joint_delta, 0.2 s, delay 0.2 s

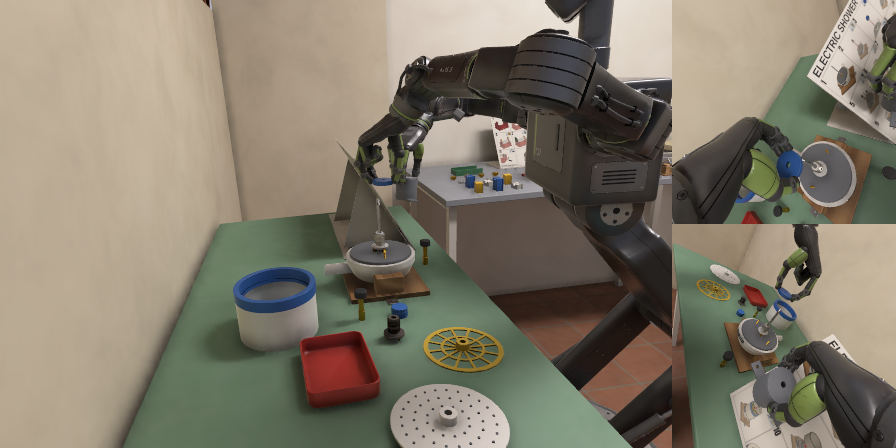R joints 96 69 -90 132 83 -47 17, 399 -141 191, 11 13 -98, 62 76 18, 48, tips 15 15 124, 24 78 126, 6 79 126, -10 42 56, -22 42 51. L joints 115 41 -99 113 81 -64 52, 476 81 248, 1 -1 -100, -90 43 -1, 35, tips 14 -17 125, 25 -66 126, 6 -68 125, -10 -42 56, -22 -42 51. Torso joints 398. Base. Camera 519 1033 457, 6 -95 -31, -100 -4 -7

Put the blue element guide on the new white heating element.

R500501500501501500500485t502523496i499490499m500488498r500499500l500500500 L475479493490467514520485t502477495i498512497m500510497r500500500l501501501 B500500500
